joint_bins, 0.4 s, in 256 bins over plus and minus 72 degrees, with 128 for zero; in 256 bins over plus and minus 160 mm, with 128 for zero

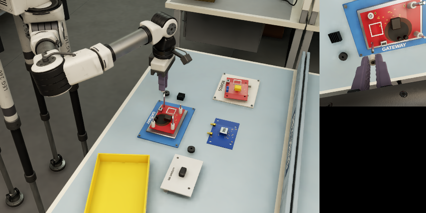R joints 42 97 -79 118 -79 96 61, 643 125 112, 0 0 -100, 28 -96 0, 11. Torso joints 618. Base. Camera 1214 -690 837, -45 63 -63, 81 59 1

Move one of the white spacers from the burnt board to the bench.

134 123 122 145 122 123 137 19 126 128 128 128
